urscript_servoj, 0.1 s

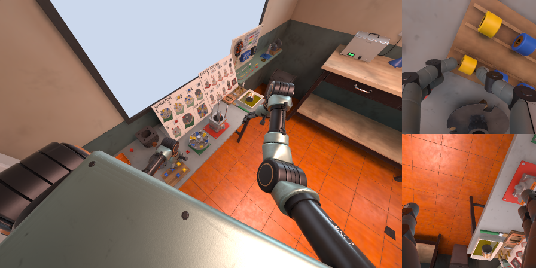R joints 46 -19 59 -14 -101 -78, 637 -63 292, 9 2 -100, 2 100 2, 126, tips 0 -75 146, 12 74 147, -12 74 147. L joints -11 12 94 12 -83 4, 350 304 36, 0 0 -100, -100 -6 0, 32, tips 0 18 145, 12 -23 146, -12 -41 147. Torso joints 905. Base. Camera 118 31 854, 51 23 -83, 41 -91 0
servoj([0.7992, -0.3399, 1.0378, -0.2397, -1.7595, -1.3676]) # right
rq_move(0) # right
set_thumb([0.000, -0.075, 0.146]) # right
set_index([0.012, 0.074, 0.147]) # right
set_middle([-0.012, 0.074, 0.147]) # right
servoj([-0.1971, 0.2033, 1.6441, 0.2028, -1.4418, 0.0741]) # left
rq_move(189) # left
set_thumb([0.000, 0.018, 0.145]) # left
set_index([0.012, -0.023, 0.146]) # left
set_middle([-0.012, -0.041, 0.147]) # left
set_torso([0.905])
set_base([0.000, 0.000, 0.0000])

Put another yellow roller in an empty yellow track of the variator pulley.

servoj([0.8002, -0.3396, 1.0354, -0.2389, -1.7584, -1.3672]) # right
rq_move(201) # left
set_thumb([0.000, 0.016, 0.145]) # left
set_index([0.012, -0.015, 0.146]) # left
